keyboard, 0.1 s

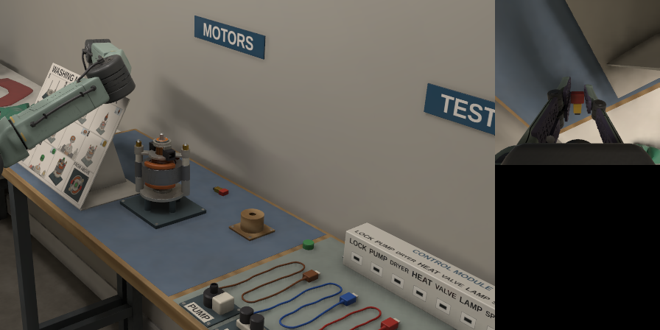R -412 732 1978, -1 100 0, -99 -1 -13, 21. Base. Camera 791, 1 38 92, 100 -4 0

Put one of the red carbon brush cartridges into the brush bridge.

> d16 r27 s18 q2 x21
